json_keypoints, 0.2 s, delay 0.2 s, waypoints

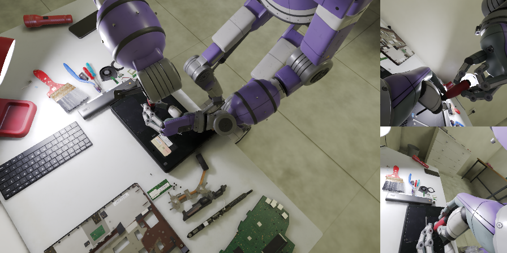R 432 -10 162, 3 2 -100, -53 -85 -3, 13, tips 15 34 123, 23 62 125, 6 63 125, -10 38 59. L 439 -14 106, 21 -98 -2, -98 -21 -5, 10, tips 16 -30 125, 21 -54 126, 4 -55 125, -10 -35 99. Base. Camera 655 340 788, -35 -30 -89, -76 65 8
{"right": {"points": [428.7, -12.3, 281.6, 441.0, 4.5, 162.3, 423.5, -23.8, 161.1], "thumb": [14.9, 34.2, 123.2], "index": [23.3, 62.0, 124.9], "middle": [6.5, 62.9, 124.8], "ring": [-9.8, 37.7, 58.5]}, "left": {"points": [413.7, 103.3, 108.6, 424.5, -17.1, 105.8, 453.4, -10.9, 107.2], "thumb": [15.6, -29.8, 124.9], "index": [21.2, -54.2, 125.9], "middle": [3.9, -54.7, 125.3], "ring": [-9.6, -34.5, 99.1]}, "base": [0.0, 0.0, 0.000]}

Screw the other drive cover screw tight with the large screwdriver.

{"right": {"points": [429.5, -11.6, 283.6, 438.3, -0.6, 164.0, 427.7, -17.6, 163.3], "thumb": [17.9, 59.1, 113.1], "index": [21.3, 49.5, 120.7], "middle": [5.7, 48.0, 118.7], "ring": [-9.9, 37.7, 58.6]}, "left": {"points": [412.7, 103.0, 108.6, 423.8, -17.3, 105.9, 452.3, -11.1, 107.3], "thumb": [15.5, -29.9, 124.8], "index": [21.2, -54.3, 125.5], "middle": [3.9, -54.8, 125.3], "ring": [-9.8, -34.7, 99.2]}, "base": [0.0, 0.2, 0.000]}
